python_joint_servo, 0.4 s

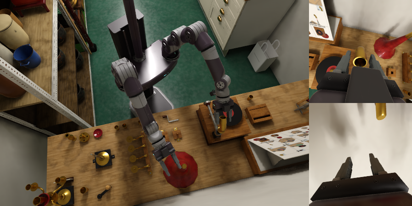R joints 11 23 12 98 -9 -23 2, 664 -297 384, 93 -12 -34, 10 99 -8, 52. L joints -6 32 0 92 34 22 -47, 633 86 328, 59 -27 -76, -41 -91 0, 58. Torso joints 720. Base. Camera 677 -362 1289, -34 21 -92, 60 79 -5
right.servo_j([0.200, 0.397, 0.206, 1.716, -0.161, -0.405, 0.042])
right.gripper.move(0.052)
left.servo_j([-0.097, 0.550, -0.008, 1.598, 0.597, 0.385, -0.813])
left.gripper.move(0.058)
torso.move(0.720)
base.move(0.000, 0.000, 0.000)

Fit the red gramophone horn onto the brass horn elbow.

right.servo_j([0.200, 0.394, 0.206, 1.720, -0.160, -0.406, 0.042])
left.servo_j([-0.091, 0.514, -0.012, 1.625, 0.585, 0.398, -0.804])
